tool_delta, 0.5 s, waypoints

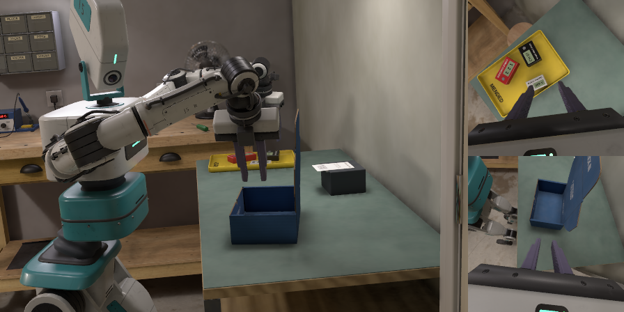R 21 338 1271, 7 86 50, 99 0 -14, 29. L 95 429 2119, 8 96 26, 89 5 -45, 64. Base. Camera 548, -2 23 97, 100 7 0

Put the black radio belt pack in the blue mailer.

R500500500500500500500 L614449535507508460514 B500500500
